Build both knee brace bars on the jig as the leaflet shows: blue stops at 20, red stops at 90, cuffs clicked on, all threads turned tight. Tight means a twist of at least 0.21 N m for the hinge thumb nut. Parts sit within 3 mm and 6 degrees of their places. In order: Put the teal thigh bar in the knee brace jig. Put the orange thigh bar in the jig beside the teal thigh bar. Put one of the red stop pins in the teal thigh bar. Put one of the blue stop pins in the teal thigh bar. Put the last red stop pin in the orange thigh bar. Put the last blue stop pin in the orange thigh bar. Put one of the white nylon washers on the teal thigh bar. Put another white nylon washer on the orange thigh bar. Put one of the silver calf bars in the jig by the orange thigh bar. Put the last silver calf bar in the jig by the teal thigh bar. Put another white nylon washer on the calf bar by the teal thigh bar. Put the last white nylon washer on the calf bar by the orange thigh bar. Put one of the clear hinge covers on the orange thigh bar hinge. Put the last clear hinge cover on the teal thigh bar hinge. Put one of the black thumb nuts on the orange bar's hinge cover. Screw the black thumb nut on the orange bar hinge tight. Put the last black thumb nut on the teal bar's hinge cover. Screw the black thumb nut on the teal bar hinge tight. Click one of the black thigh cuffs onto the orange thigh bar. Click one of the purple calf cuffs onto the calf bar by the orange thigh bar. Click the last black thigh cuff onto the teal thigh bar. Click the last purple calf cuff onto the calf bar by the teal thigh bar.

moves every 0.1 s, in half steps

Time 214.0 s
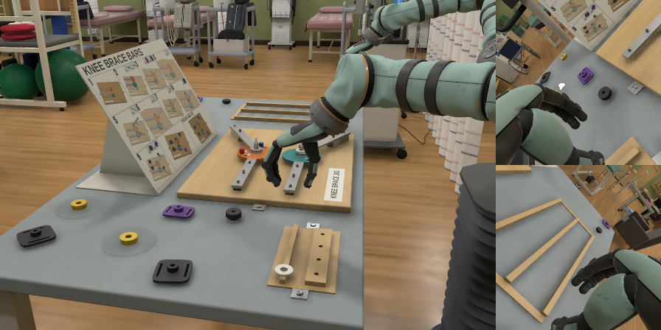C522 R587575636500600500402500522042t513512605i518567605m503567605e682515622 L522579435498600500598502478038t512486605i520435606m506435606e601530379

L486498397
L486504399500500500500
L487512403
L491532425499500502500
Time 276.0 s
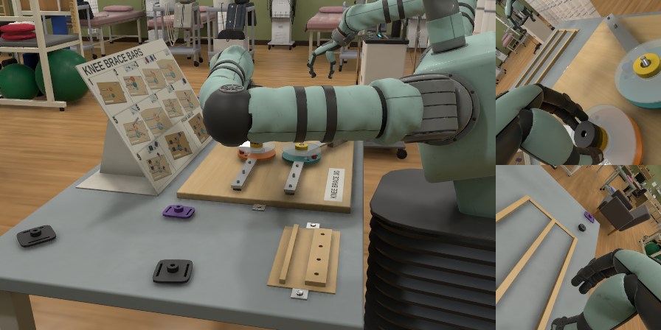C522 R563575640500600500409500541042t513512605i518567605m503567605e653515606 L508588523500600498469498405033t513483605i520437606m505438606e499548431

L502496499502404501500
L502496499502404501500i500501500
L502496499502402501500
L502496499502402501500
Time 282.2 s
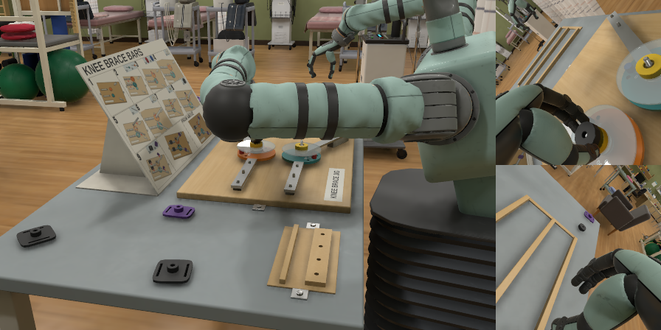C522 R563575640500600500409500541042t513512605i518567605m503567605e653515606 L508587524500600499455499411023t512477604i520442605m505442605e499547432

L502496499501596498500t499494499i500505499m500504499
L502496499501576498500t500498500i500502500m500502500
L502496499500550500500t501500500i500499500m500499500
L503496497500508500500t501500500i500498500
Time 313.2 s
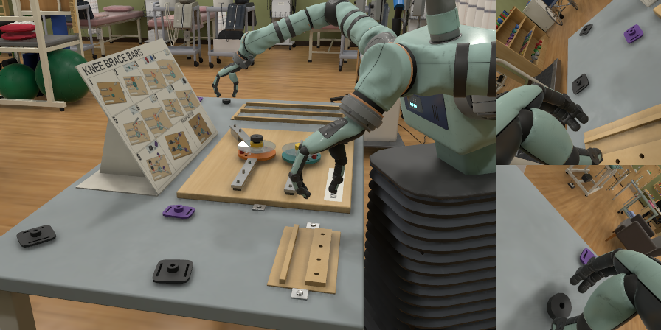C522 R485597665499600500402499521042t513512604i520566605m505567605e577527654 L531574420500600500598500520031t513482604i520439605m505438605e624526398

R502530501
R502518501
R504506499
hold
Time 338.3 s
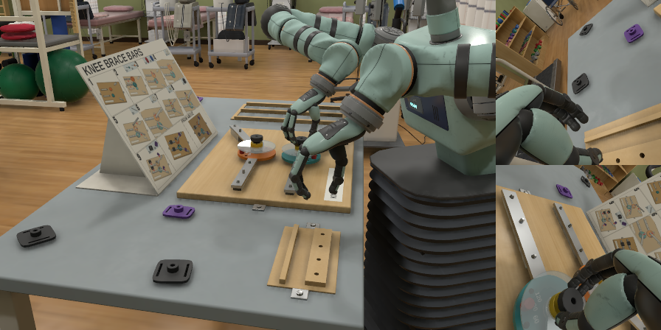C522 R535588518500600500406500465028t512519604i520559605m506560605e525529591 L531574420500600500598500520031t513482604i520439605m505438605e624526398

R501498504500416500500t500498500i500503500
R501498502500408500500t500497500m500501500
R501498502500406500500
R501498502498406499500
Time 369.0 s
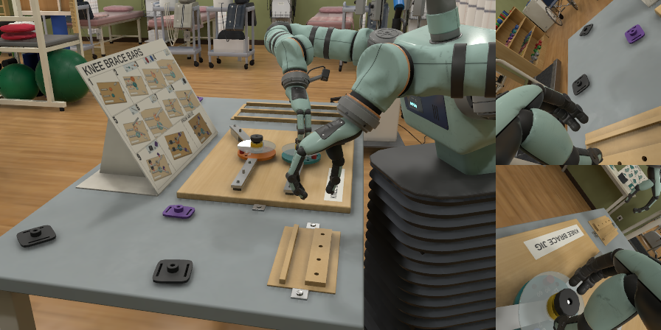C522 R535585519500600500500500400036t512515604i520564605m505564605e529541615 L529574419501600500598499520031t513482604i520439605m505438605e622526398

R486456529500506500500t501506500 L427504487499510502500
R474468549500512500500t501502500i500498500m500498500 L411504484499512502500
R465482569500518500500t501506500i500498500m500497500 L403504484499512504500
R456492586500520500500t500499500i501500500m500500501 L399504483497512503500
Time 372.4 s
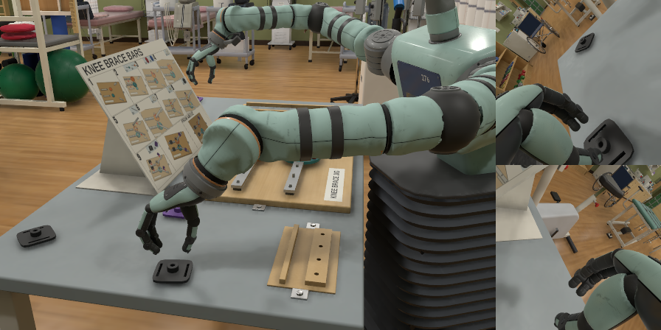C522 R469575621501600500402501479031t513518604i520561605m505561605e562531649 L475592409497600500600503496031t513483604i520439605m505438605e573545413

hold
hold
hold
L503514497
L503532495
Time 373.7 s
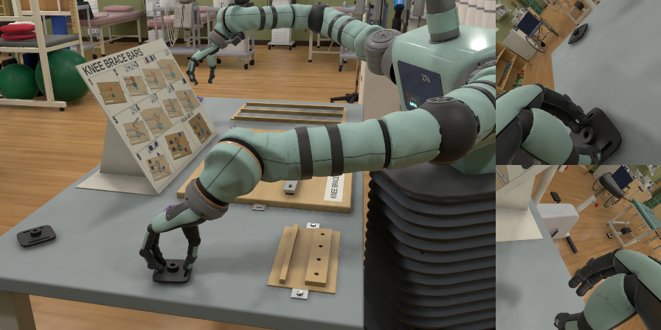C522 R469575621500600500402500479031t513518604i520561605m505561605e562531649 L475600408497600500600503496026t512481604i520443605m505443605e573549413

Lt500496500i500504500m500505500
Lt500496500i500504500m500505500
Lt500495500i500504500m500505500
Lt500495500i500504500m500505500
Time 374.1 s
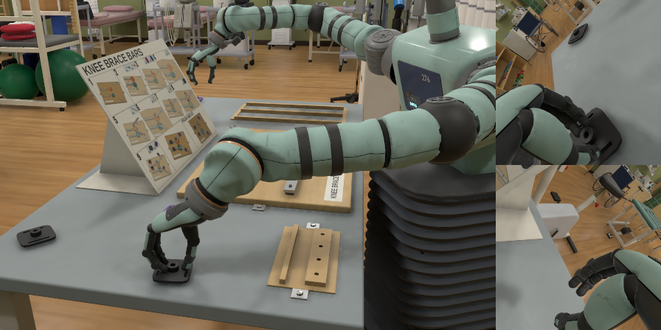C522 R469575621500600500402500479031t513518604i520561605m505561605e562531649 L475600408497600500600503496019t512478605i520447605m505448605e573549413

Lt500495500i500505500m500505500
Lt500494500i500499500m501500500
Lt500493500i500499500
Lt500493500
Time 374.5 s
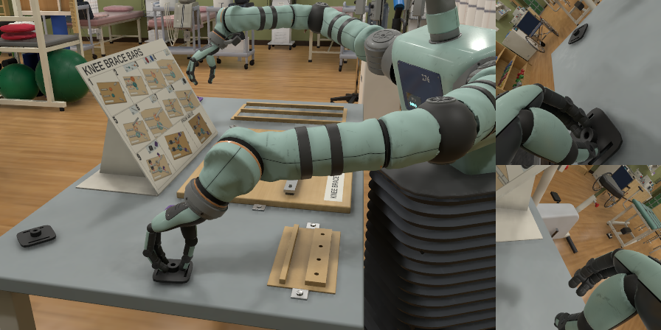C522 R469575621500600500402500479031t513518604i520561605m505561605e562531649 L475600408497600500600503496015t512475605i520447605m506449605e573549413

Lt501492499
Lt501491499
Lt501494498i499503499m499503499
Lt501491497i499505498m499505498
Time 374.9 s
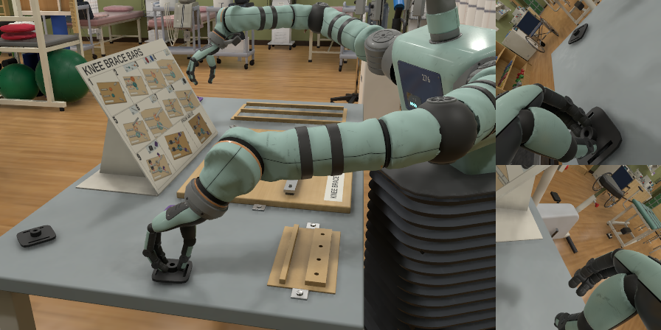C522 R469575621500600500402500479031t513518604i520561605m505561605e562531649 L476600408497600500600503496013t512472605i520446606m506448606e573549413

Lt501490497i499506499m499506498
Lt501490497
Li499505499
hold
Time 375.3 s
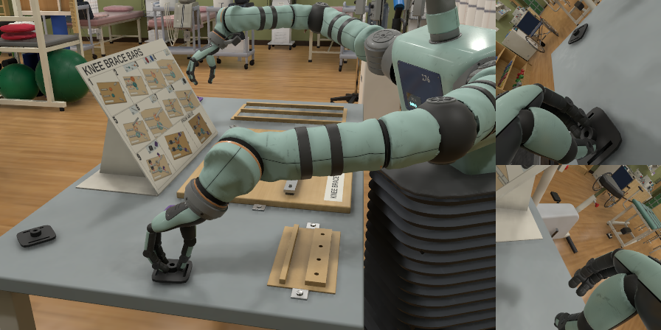C522 R469575621500600500402500479031t513518604i520561605m505561605e562531649 L475600408497600500600503496011t512472605i520447606m505449605e573549413

L502496501
L502474501
L503448503
L510422517498502499500
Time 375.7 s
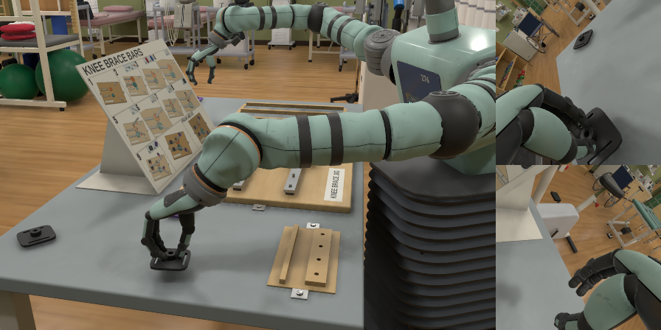C522 R469575620501600500402501479031t513518604i520561605m505561605e562531649 L475593409497600500600503496011t512472605i520447606m505450605e573547413

L517412536
L523426560500504500500e512454495
L528450582501506498500
L533474594501506498500
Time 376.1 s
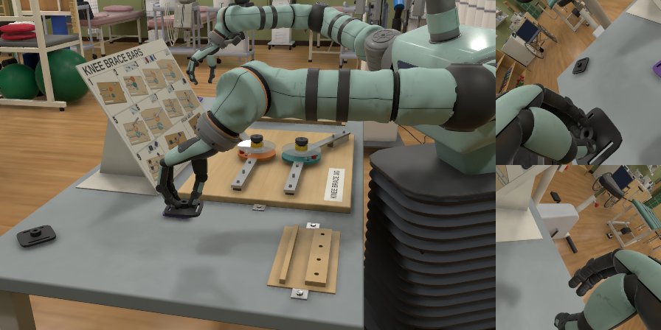C522 R469575621500600500402500479031t513518604i520561605m505561605e562531649 L480579424497600499600503493011t512472605i520447606m505450605e577536411

L535490601501506498500
L535496602502506499500
L537498603502506499500
L537498603501508498500
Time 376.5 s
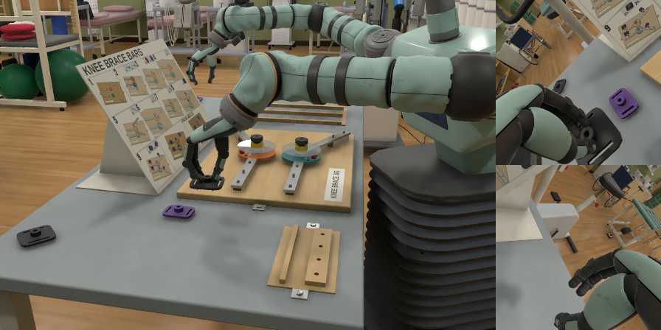C522 R469575621501600500402501479031t513518604i520561605m505561605e562531649 L488579446497600499599502488011t512472605i520447606m505450605e579533410

L537498603501508496500
L535498601501506496500e478486521
L535498601501506498500e472482528
L535496601501508498500
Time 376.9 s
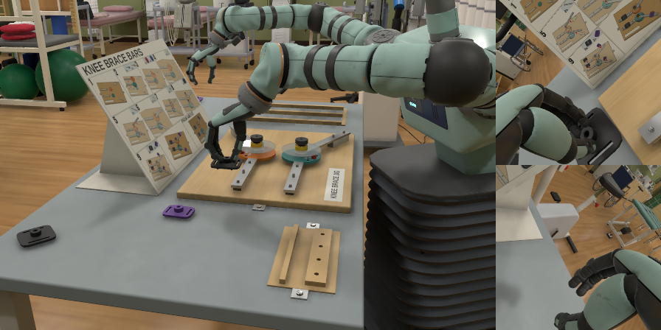C522 R469575621501600500402501479031t513518604i520561605m505561605e562531649 L495579469499600499599501483011t512472605i520447606m505450605e575529414

L536498599502508499500
L531498591502506499500
L527502576501504498500t500491497m500503498
L521512551
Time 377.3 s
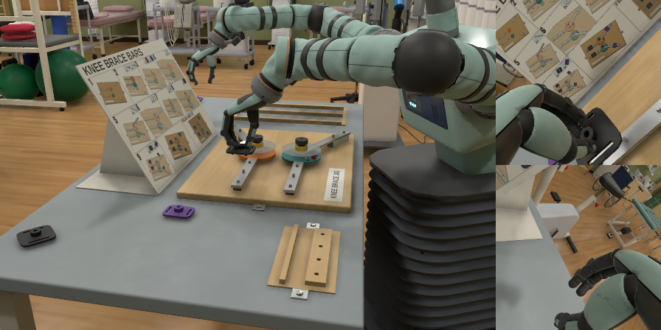C522 R469575621501600500402501479031t513518604i520561605m505561605e562531649 L501580488500600499598500480011t512472605i520447606m505450605e568527422

L514520526502502501500
L506514510
hold
hold
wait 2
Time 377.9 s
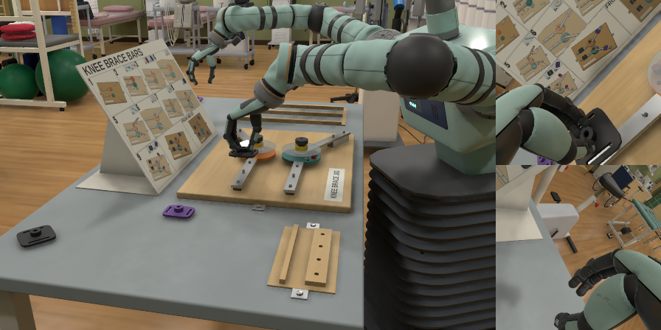C522 R469575621500600500402500479031t513518604i520561605m505561605e562531649 L502582491500600500598500479011t511471605i520447606m505449605e566529423

hold
L503498495
hold
hold
hold
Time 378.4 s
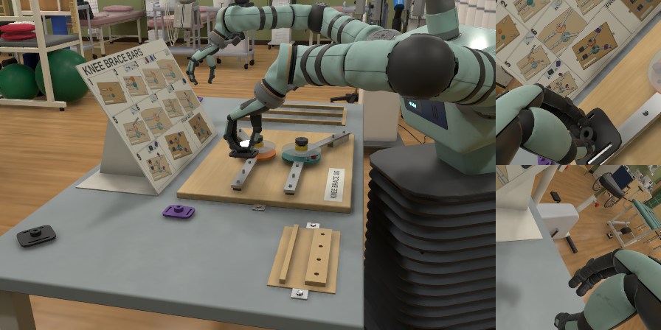C522 R469575621501600500402501479031t513518604i520561605m505561605e562531649 L502583490500600500598500479011t511471605i520447606m505449605e566529423

L501516502498498499500
L501536504
L499534502500498500500i499506498m500503499
L500526500
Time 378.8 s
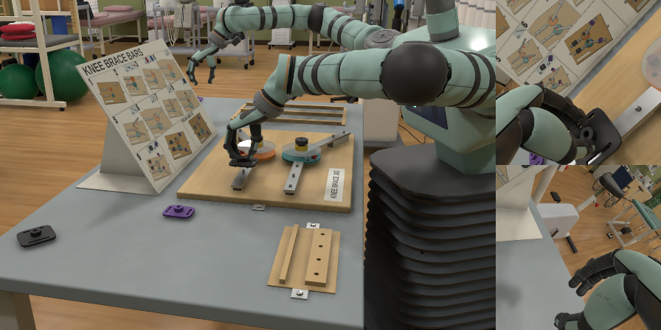C522 R469575621501600500402501479031t513518604i520561605m505561605e562531649 L502589491500600499598499480011t511471605i520447606m505449605e565532424

L502520499500498500500
L504516499
L504514499
L502514499
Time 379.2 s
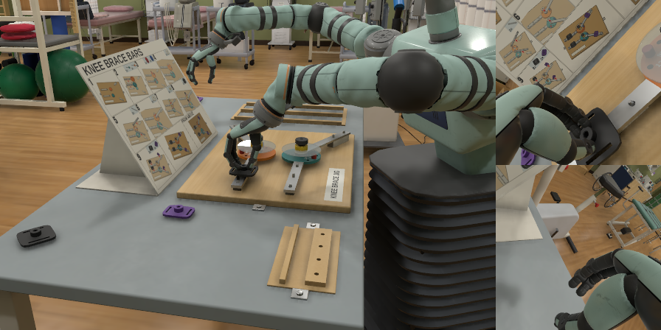C522 R469575621500600500402500479031t513518604i520561605m505561605e562531649 L502593491500600499598499481011t511472605i520448605m505449605e564534424

L502518499
L502520499
hold
Lt503490498i500504499m500504499
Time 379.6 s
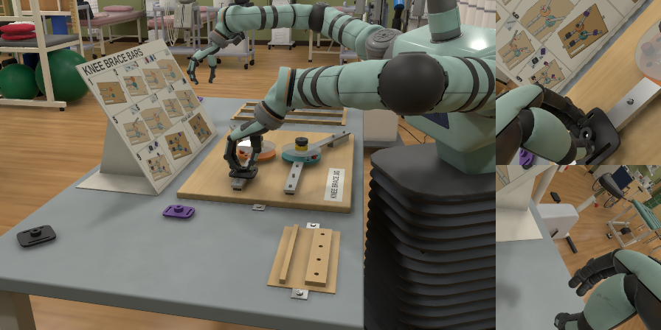C522 R470575621500600500402500479031t513518604i520561605m505561605e562531649 L502594491500600499598500481011t510471604i519447605m505449605e563535424

L502508499
L502498499
L502496499
hold
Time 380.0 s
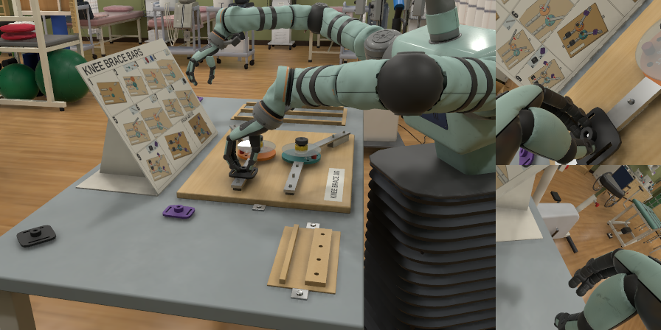C522 R469575621501600500402501479031t513518604i520561605m505561605e562532649 L502594491501600499598499481011t511471605i520447605m505449605e564535424

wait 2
Lt501493498i499503499m500503499
Lt500498500i500501500m500501500
Lt500501500i500499500m500499500
Lt500501500i500499500m500499500
Lt500502500i500498500m500498500
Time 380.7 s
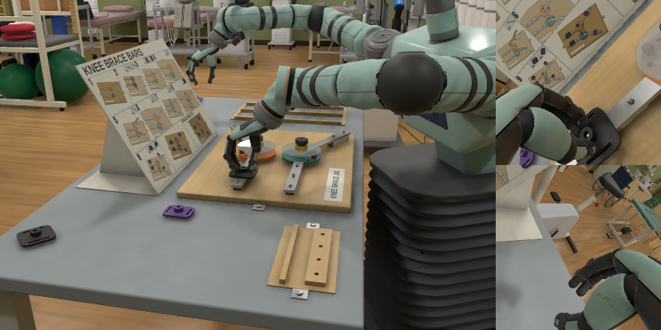C522 R469575621501600500402500479031t513518604i520561605m505561605e562531649 L502594491500600499598499481014t511473605i520445605m505447606e564535424

Lt500502500i500497500m500498500
Lt501507500i500494500m500494500
Lt502510499m500493499
Lt502506500i500498500m500496500
Lm500499500
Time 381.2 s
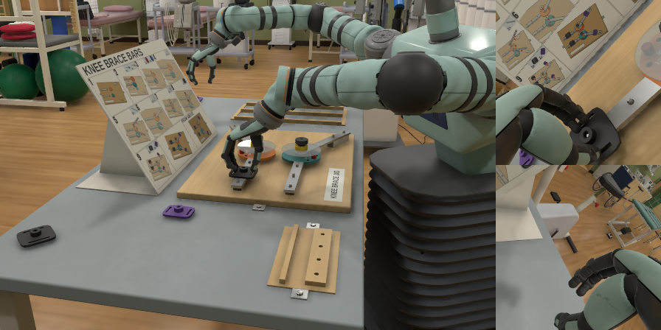C522 R469575621501600500402500479031t513518604i520561605m505561605e562531649 L502594491500600499598499481028t512481605i520440606m505441605e564535424

R502496501500502500500 L502494499
R498498516500510500500 L502474499t500499500
R495500534499518502500 L503450497
R492500552501526502500 L505436489
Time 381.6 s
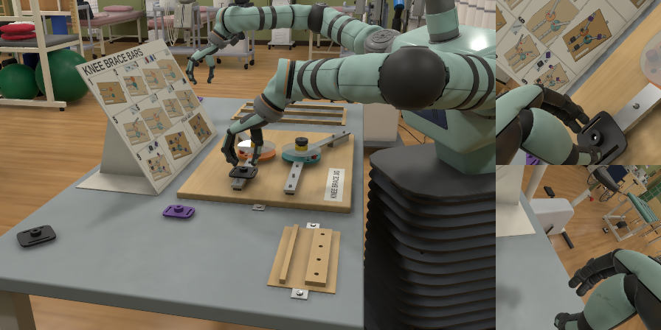C522 R468575625500600499401500487031t513518604i520561605m505561605e562531650 L502588491500600499598499481027t513480605i520441605m505442606e565532424

R489500565502532501500 L510434478500498500500t500501500i500499500m500498500
R488502569502536501500 L517454453500494500500t500502500i500498500m500497500
R487502571501536502500 L524474428500492500500e549486455
R487500571501536502500 L528486410500490500500e559492450
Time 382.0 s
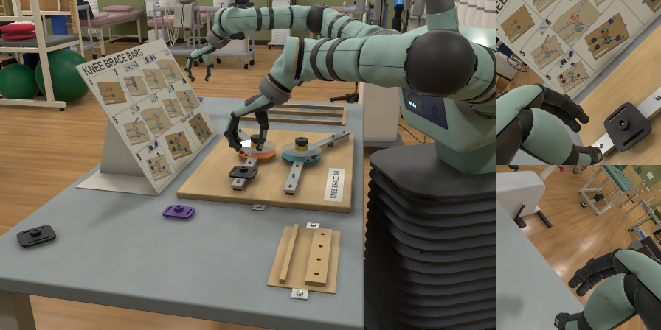C522 R465577640500600500401500512031t513518604i520561605m505561605e562532649 L505579481500600499599500485030t512482605i520439606m505439606e573526417

R487500571501538502500 L530492404500490500500e565496449
R487502571501538502500 L530496403501490498500
R487502571503536503500 L530494403501488498500
R487502571504536501500 L533494401500488500500
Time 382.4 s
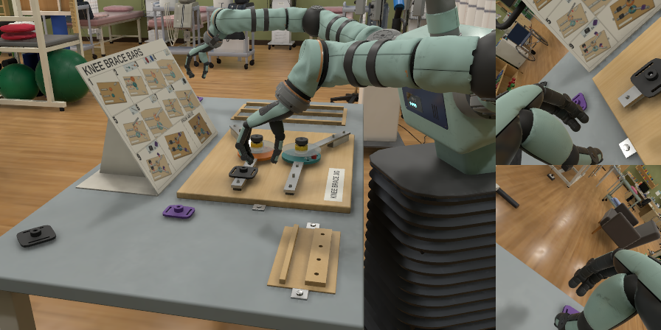C522 R462577654499600500407499537031t513518604i520561605m505561605e558534648 L511578462500600500600500492031t512482605i520439606m505439606e589526406

R487502571502536501500 L533494401500490500500
R487506565501534502500 L531494401499490498500
R489514557501530502500 L530494403498488499500
R492536544501522502500 L532494403500488500500
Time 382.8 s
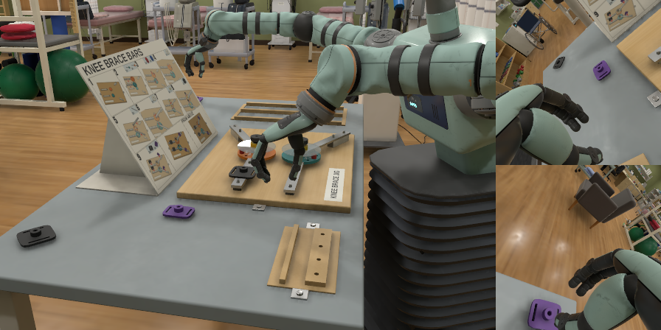C522 R458580671498600501421498562031t513518604i520561605m505561605e551538643 L518577437500600500600500502031t512482605i520439606m505439606e606526400

R495554528504516501500 L532494403500490500500
R498554514 L530494403500490500500
R501544504 L530494403500488500500
R502522501 L532494403498488499500
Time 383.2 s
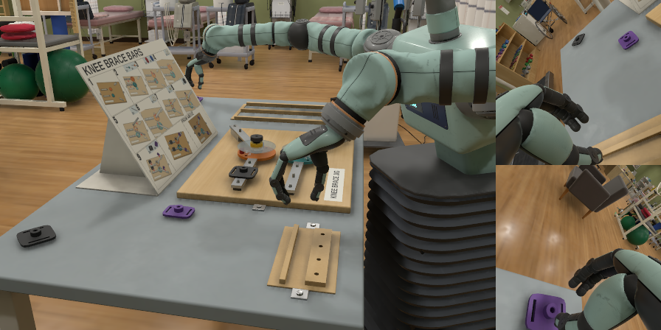C522 R457592676498600502426497567031t513518604i520561605m505561605e548544642 L525576415500600500600500510031t512482605i520439606m505439606e620526398

L532494403498488499500
L530494404500490500500
L528494412500490500500
L522496431498492499500
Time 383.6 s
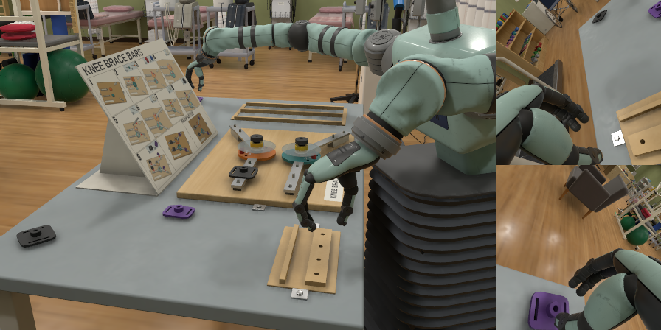C522 R457592676498600502426497567031t513518604i520561605m505561605e548544641 L531575395500600500598500518031t512482605i520439606m505439606e628526399

R502498499 L517496453498494499500
L511496476
hold
hold
